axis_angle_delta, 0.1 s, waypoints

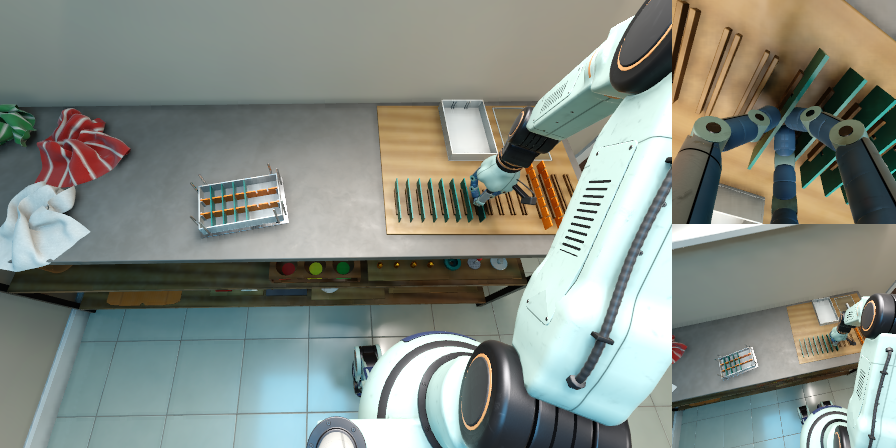R 441 -180 38, 0 0 -100, 1 100 0, 5, tips 0 -12 147, 7 5 147, -9 6 146. Base. Camera 31 209 739, 43 -1 -90, -1 -100 0

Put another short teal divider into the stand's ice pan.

position: 0.0 0.1 1.3; rotation: -0.02 0.68 -0.74 0.7; gripper: 1.1; thumb: 0.0 2.3 -1.4; index: -2.5 -1.5 -2.2; middle: 2.6 -1.6 -2.0
base: 0.0 0.0 0.0
